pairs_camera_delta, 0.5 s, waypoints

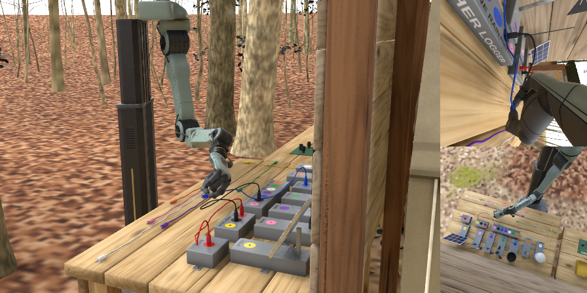R -50 180 1716, -58 79 -21, 53 17 -83, 0, tips 22 42 128, 25 70 130, 8 53 77, -13 50 69. Base. Camera 625, -2 -97 -23

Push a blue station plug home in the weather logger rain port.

position x=+6 y=-64 z=-16 rotation rx=-0.4 ry=-21.9 rz=-5.2 thumb thumb_x=+1 thumb_y=+8 thumb_z=-3 index index_x=+1 index_y=-8 index_z=-3 middle middle_x=+0 middle_y=+2 middle_z=-1 ring ring_x=+0 ring_y=+2 ring_z=-2 | base forward=+0 left=+0 turn_left=+0.0
